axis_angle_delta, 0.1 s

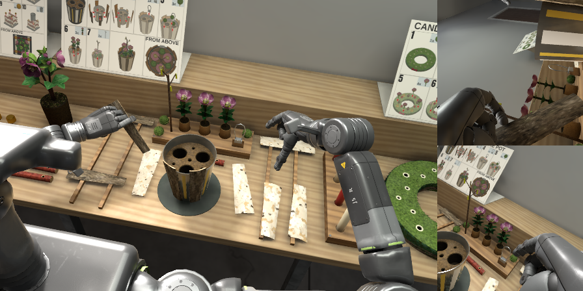R 439 -342 1176, 4 39 -92, 95 28 16, 72, tips 15 -12 123, 15 105 124, 6 44 75, -10 40 66, -21 39 60. L 580 90 1023, 82 -33 -47, -2 80 -61, 21, tips 18 -22 107, 17 -72 108, 6 -45 63, -10 -43 56, -22 -42 51. Base. Camera -176 -280 1796, 68 8 -73, 17 -98 6

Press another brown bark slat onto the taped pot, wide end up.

right position: 0.0 0.0 0.0; gripper: 7.2; thumb: 0.0 0.0 0.0; index: 0.0 0.0 0.0; middle: 0.0 0.0 0.0; ring: 0.0 0.0 0.0; little: 0.1 0.0 -0.1
left position: -1.3 -1.9 0.2; rotation: 0.23 -0.63 -0.74 15.2; gripper: 0.6; thumb: 0.0 -0.7 -0.2; index: 0.1 0.8 -0.3; middle: 0.0 0.0 0.0; ring: 0.0 0.0 0.0; little: 0.0 0.0 0.0
base: 0.0 0.0 0.0
